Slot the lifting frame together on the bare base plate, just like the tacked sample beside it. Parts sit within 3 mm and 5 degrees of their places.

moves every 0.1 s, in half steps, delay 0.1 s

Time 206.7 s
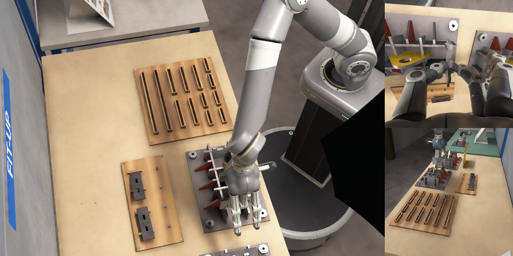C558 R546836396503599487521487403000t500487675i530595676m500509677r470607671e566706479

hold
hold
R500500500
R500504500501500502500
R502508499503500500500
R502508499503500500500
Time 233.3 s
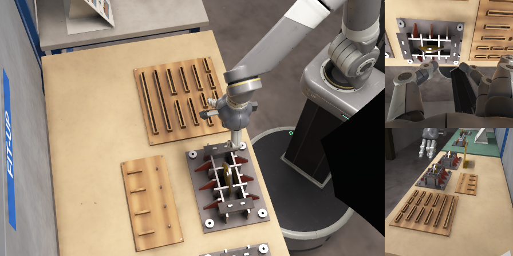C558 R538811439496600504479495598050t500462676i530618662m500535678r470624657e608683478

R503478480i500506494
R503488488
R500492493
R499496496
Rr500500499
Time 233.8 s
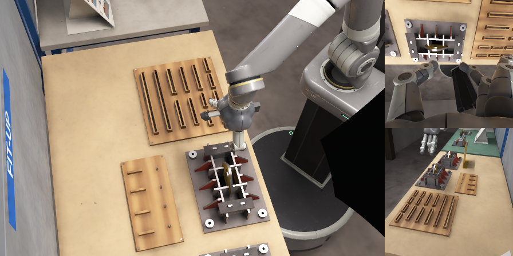C558 R539806435497600504479495598050t500462676i530619662m500535678r470624657e610682478

R500500500
Rr500501499
hold
hold
hold
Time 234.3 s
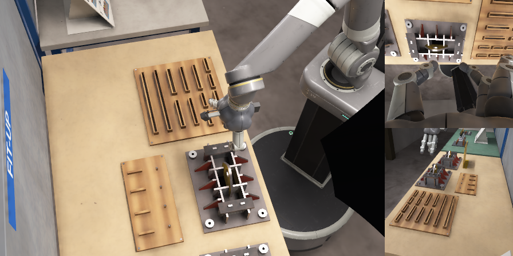C558 R539806435497600504479495598050t500462676i530619662m500535678r470625656e610682478

hold
hold
hold
hold
hold
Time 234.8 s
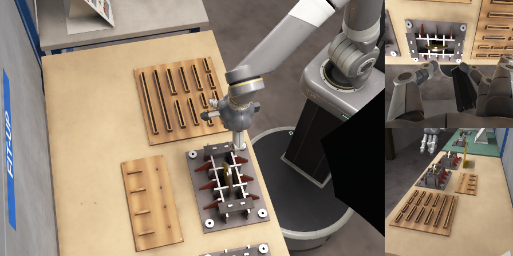C558 R539806435497600504479495598050t500462676i530619662m500535678r470625657e610682478

hold
hold
hold
hold
hold
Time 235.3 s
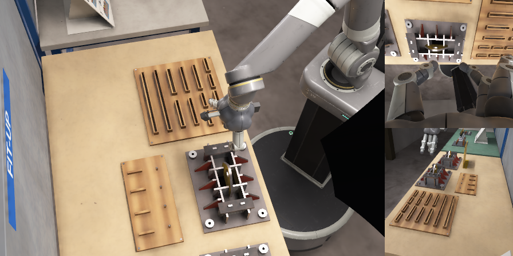C558 R539806435497600504479495598050t500462676i530619662m500535678r470625657e610682478

done
